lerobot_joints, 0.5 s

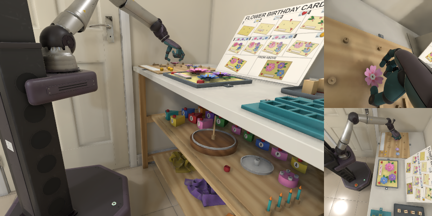R joints -5 47 -19 68 -23 49 71, 693 -147 817, 0 0 -100, 44 -90 -1, 32, tips 15 14 111, 16 79 112, 6 43 74, -10 40 65, -21 39 59. Torso joints 505. Base. Camera -352 -697 901, 81 50 -31, 52 -85 0
{"j1.pos": -5.3, "j2.pos": 46.8, "j3.pos": -19.0, "j4.pos": 67.9, "j5.pos": -22.8, "j6.pos": 48.8, "j7.pos": 71.1, "grip.pos": 33, "thumb_x.pos": 15.2, "thumb_y.pos": 14.2, "thumb_z.pos": 110.5, "index_x.pos": 15.5, "index_y.pos": 79.1, "index_z.pos": 111.5, "middle_x.pos": 6.4, "middle_y.pos": 43.4, "middle_z.pos": 73.8, "ring_x.pos": -10.1, "ring_y.pos": 40.3, "ring_z.pos": 65.1, "little_x.pos": -21.1, "little_y.pos": 38.9, "little_z.pos": 59.0, "t1.pos": 504.7, "forward.pos": 0.0, "left.pos": 0.0, "turn_left.pos": 0.0}

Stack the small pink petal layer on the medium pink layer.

{"j1.pos": -5.9, "j2.pos": 47.9, "j3.pos": -19.7, "j4.pos": 69.1, "j5.pos": -23.2, "j6.pos": 46.7, "j7.pos": 72.6, "grip.pos": 31, "thumb_x.pos": 15.2, "thumb_y.pos": 16.1, "thumb_z.pos": 110.4, "index_x.pos": 15.3, "index_y.pos": 77.8, "index_z.pos": 110.0, "middle_x.pos": 6.4, "middle_y.pos": 43.6, "middle_z.pos": 70.1, "ring_x.pos": -10.2, "ring_y.pos": 40.3, "ring_z.pos": 62.5, "little_x.pos": -21.4, "little_y.pos": 39.4, "little_z.pos": 56.1, "t1.pos": 504.7, "forward.pos": -0.2, "left.pos": 0.2, "turn_left.pos": 0.0}
